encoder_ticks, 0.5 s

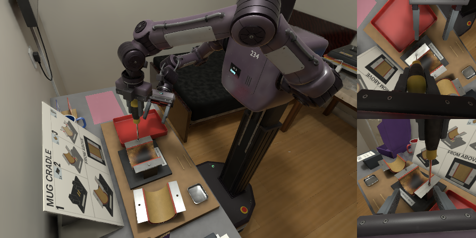R joints -14 45 -4 132 -41 -18 -132, 442 -100 169, 59 66 -46, 74 -67 -1, 70. L joints 129 -12 -132 73 -49 51 -137, 524 -70 256, 0 0 -100, -69 72 0, 29. Torso joints 782. Base. Camera 666 485 735, -37 -64 -67, -90 44 8
1889,2561,1999,3552,1576,1845,552,70,3520,1908,541,2878,1491,2624,492,29,782,0,0,2048

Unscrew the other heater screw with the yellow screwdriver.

1890,2561,1998,3552,1576,1844,552,70,3425,1940,676,2811,1268,2524,1098,0,782,0,0,2048
